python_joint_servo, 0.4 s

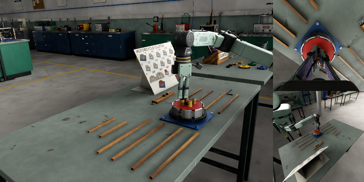R joints -24 113 -89 77 112 -96 43, 477 522 116, 0 0 -100, 85 -52 0, 5. Torso joints 607. Base. Camera -205 1265 468, 77 -55 -31, -59 -80 -4
arm.servo_j([-0.414, 1.964, -1.560, 1.338, 1.950, -1.672, 0.754])
arm.gripper.move(0.005)
torso.move(0.607)
base.move(0.000, 0.000, 0.000)

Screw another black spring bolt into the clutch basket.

arm.servo_j([-0.411, 1.969, -1.565, 1.345, 1.959, -1.667, 1.720])
arm.gripper.move(0.006)
